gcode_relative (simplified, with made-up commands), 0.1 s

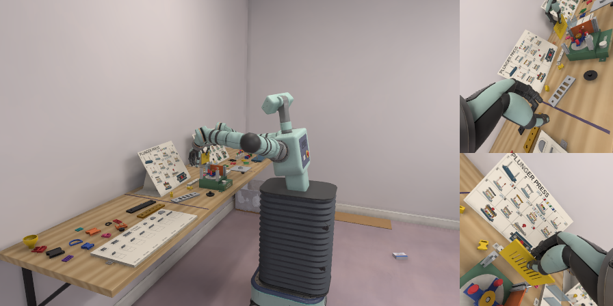R 600 3 217, 4 0 -100, 100 2 4, 0, tips 13 34 105, 20 46 105, 5 46 105. L 465 388 251, 0 0 -100, -88 48 0, 23, tips 12 -22 105, 20 -57 105, 6 -57 105. Base. Camera -334 1812 687, 38 -90 -22, -92 -39 1

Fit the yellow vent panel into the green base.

T1 G91 G1 X0.6 Y0.3 Z-5.7 A-0.1 B0.0 C0.5 S0.0
T2 G91 G1 X0.0 Y0.0 Z0.0 A0.0 B0.0 C0.0 S22.6
